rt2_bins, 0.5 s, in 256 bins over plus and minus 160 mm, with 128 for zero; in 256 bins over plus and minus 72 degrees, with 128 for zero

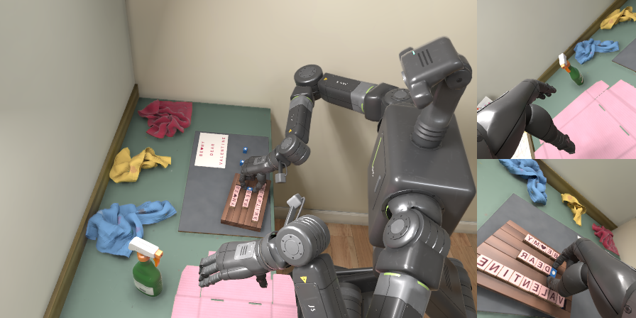R 414 -101 45, 4 0 -100, 100 -3 4, 9, tips 16 29 124, 16 62 126, 7 45 63, -10 43 55, -22 42 51. L 377 350 276, 0 0 -100, -100 0 0, 96, tips 15 12 123, 21 -106 124, 4 -106 125, -13 -107 122, -28 -104 102. Base. Camera 337 762 1014, 10 -71 -70, -97 -22 8

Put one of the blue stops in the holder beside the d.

0 128 128 128 128 128 128 215 127 124 128 127 131 127 128 127 135 128 126 134 128 128 132 128 128 128 128 128 128 0 128 128 128 128 128 128 128 128 128 128 128 128 128 128 128 128 128 128
